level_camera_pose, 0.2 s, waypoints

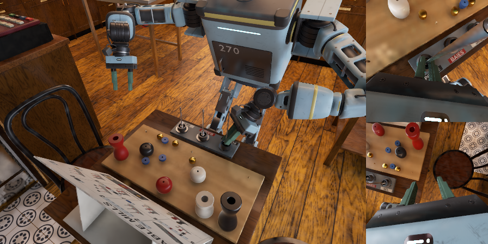R -266 484 766, -5 88 -48, -99 0 12, 51. L 136 616 583, -56 82 -13, -22 0 98, 10. Base. Camera 1430, -3 66 75, 100 5 0
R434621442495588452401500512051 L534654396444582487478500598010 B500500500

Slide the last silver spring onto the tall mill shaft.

L534654396444582487478500597026
